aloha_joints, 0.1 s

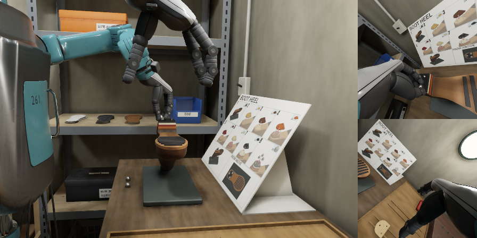R joints 68 72 -26 135 -101 102 -128, 387 -310 318, 0 0 -100, 100 0 0, 96, tips 15 -12 123, 21 106 124, 4 106 125. L joints 113 21 -106 115 73 -99 131, 451 102 200, 0 -1 -100, -78 -63 1, 8, tips 15 -34 125, 24 -57 125, 6 -57 125. Torso joints 344. Base. Camera 308 -702 314, 24 96 -15, 97 -24 2
[1.970, 0.365, -1.841, 2.011, 1.278, -1.724, 2.290, 0.08, 0.015, -0.034, 0.125, 0.024, -0.057, 0.125, 0.006, -0.057, 0.125, 1.192, 1.251, -0.459, 2.357, -1.770, 1.780, -2.235, 1.00, 0.015, -0.012, 0.123, 0.021, 0.106, 0.124, 0.004, 0.106, 0.125, 0.344, 0.000, 0.000, 0.000]

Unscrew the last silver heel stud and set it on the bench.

[2.022, 0.199, -1.931, 1.771, 1.564, -1.810, 2.648, 0.00, 0.018, -0.046, 0.121, 0.023, -0.053, 0.123, 0.006, -0.054, 0.123, 1.196, 1.245, -0.462, 2.354, -1.773, 1.783, -2.236, 1.00, 0.015, -0.012, 0.123, 0.021, 0.106, 0.124, 0.004, 0.106, 0.125, 0.343, 0.000, 0.000, 0.000]
